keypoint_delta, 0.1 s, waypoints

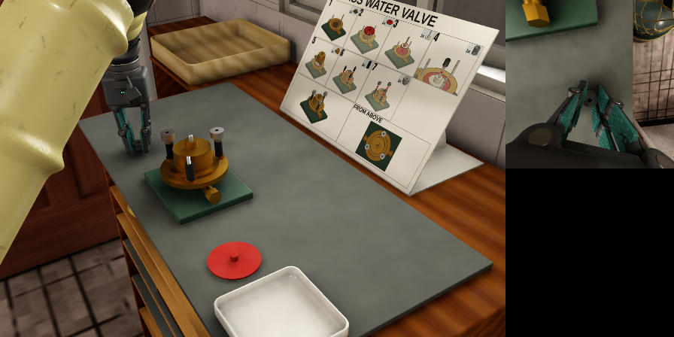R -256 488 896, 0 100 0, -100 0 -8, 19. Camera 1405, -2 53 85, 100 5 0

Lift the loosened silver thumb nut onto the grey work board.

R500502500515500502485500499
